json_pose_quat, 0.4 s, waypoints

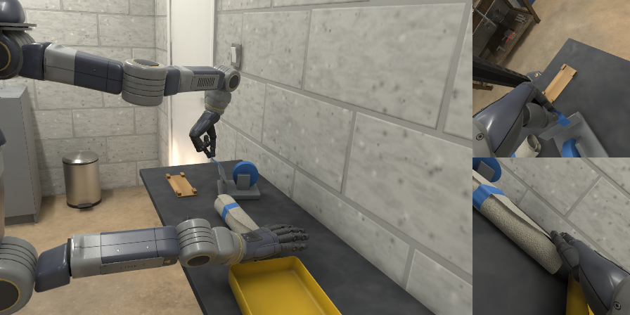R 591 -120 -8, 45 13 -88, 85 24 47, 30, tips 56 104 74, 27 143 97, 4 153 102, -18 145 97, -40 120 88. L 575 297 120, 33 -9 -94, 91 -24 34, 0, tips 15 -40 125, 16 -53 126, 6 -43 68, -10 -41 60, -21 -40 54. Base. Camera 257 -754 483, 34 88 -32, 94 -34 5
{"right": {"position": [0.591, -0.120, -0.008], "rotation": [0.145, 0.586, 0.773, 0.194], "gripper": 0.030, "thumb": [0.056, 0.104, 0.074], "index": [0.027, 0.143, 0.097], "middle": [0.004, 0.153, 0.102], "ring": [-0.018, 0.145, 0.097], "little": [-0.040, 0.120, 0.088]}, "left": {"position": [0.575, 0.297, 0.120], "rotation": [0.136, 0.779, 0.603, 0.104], "gripper": 0.000, "thumb": [0.015, -0.040, 0.125], "index": [0.016, -0.053, 0.126], "middle": [0.006, -0.043, 0.068], "ring": [-0.010, -0.041, 0.060], "little": [-0.021, -0.040, 0.054]}, "base": [0.000, 0.000, 0.000]}

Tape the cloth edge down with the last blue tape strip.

{"right": {"position": [0.591, -0.120, -0.009], "rotation": [0.145, 0.589, 0.772, 0.191], "thumb": [0.055, 0.103, 0.074], "index": [0.027, 0.143, 0.096], "middle": [0.004, 0.153, 0.101], "ring": [-0.018, 0.144, 0.098], "little": [-0.040, 0.122, 0.085]}, "left": {"position": [0.577, 0.296, 0.121], "thumb": [0.015, -0.049, 0.122], "index": [0.017, -0.044, 0.123], "middle": [0.006, -0.044, 0.066]}}
